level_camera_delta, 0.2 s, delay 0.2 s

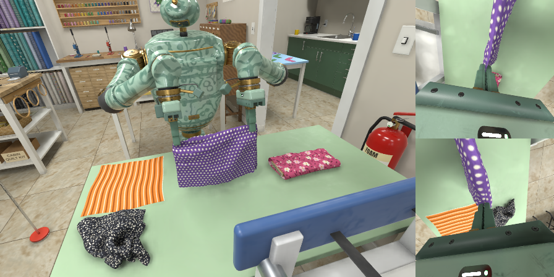R -110 315 523, 6 97 -25, 23 -25 -94, 2. L 126 315 586, 7 97 -25, -24 26 94, 2. Base. Camera 1338, -3 51 86, 100 5 0

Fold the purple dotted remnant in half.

R496518517496500500501 L496518517496500500501 B500500500
